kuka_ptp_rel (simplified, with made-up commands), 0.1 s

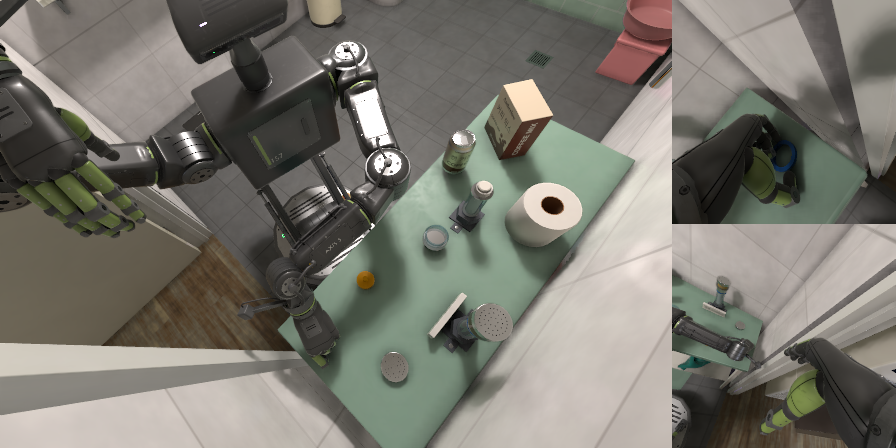R joints 165 50 -92 91 -64 115 -133, 277 -258 450, 0 0 -100, 100 0 0, 96, tips 15 -12 123, 21 106 124, 4 106 125, -13 107 122, -28 104 102. L joints 87 -15 -91 66 52 -79 77, 512 -197 -4, 0 0 -100, -99 13 0, 31, tips 16 -15 107, 16 -79 108, 6 -44 74, -10 -40 66, -22 -39 60. Torso joints 303. Camera 615 -92 743, -40 10 -91, 52 84 -14

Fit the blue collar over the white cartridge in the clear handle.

L: GRIP(31.5)
